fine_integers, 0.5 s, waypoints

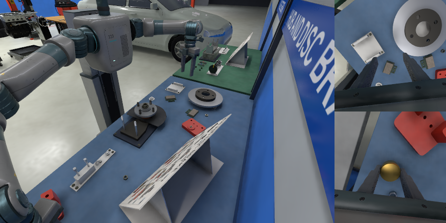R 527 -775 30, 0 -1 -100, -29 96 -1, 54. L 501 199 181, 0 0 -100, 92 -38 0, 71. Base. Camera 838 -722 607, -36 70 -62, 88 48 2
52701,-77498,3037,4527,-31055,87,5360,50075,19913,18055,-26088,-17450,-33,7095,0,0,0

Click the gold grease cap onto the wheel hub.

49372,-59593,9407,12850,-28642,-63,4371,50034,19951,18067,-26096,-17457,-34,7095,2,1,-1
